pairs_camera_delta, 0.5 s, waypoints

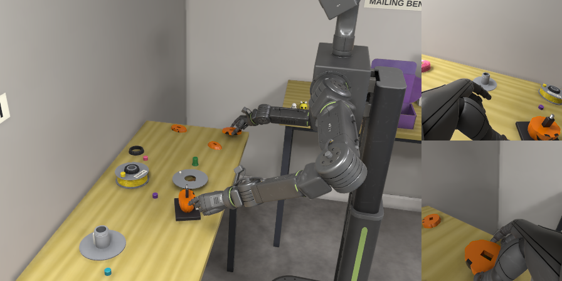R 103 -51 2184, -67 67 32, -3 -46 89, 35, tips 13 6 105, 13 72 106, 5 36 57, -8 34 51, -18 33 46. L -22 189 1455, -26 23 94, 94 -14 30, 50, tips 13 3 105, 13 -82 105, 5 -37 62, -8 -34 55, -18 -32 50. Base. Camera 1000, 2 -89 -46

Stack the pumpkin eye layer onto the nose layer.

R: position x=-31 y=+25 z=-152 rotation rx=+0.5 ry=-29.1 rz=-15.3 grip=-15 thumb thumb_x=+1 thumb_y=+11 thumb_z=+0 index index_x=+1 index_y=-11 index_z=+0 middle middle_x=+0 middle_y=+1 middle_z=-3 ring ring_x=+0 ring_y=+0 ring_z=-3 little little_x=+0 little_y=+1 little_z=-2 | L: position x=+0 y=+0 z=+0 grip=+1 index index_x=+0 index_y=+0 index_z=+0 middle middle_x=+0 middle_y=+0 middle_z=+0 ring ring_x=+0 ring_y=+0 ring_z=+0 little little_x=+0 little_y=+0 little_z=+0 | base forward=+0 left=+0 turn_left=+0.0
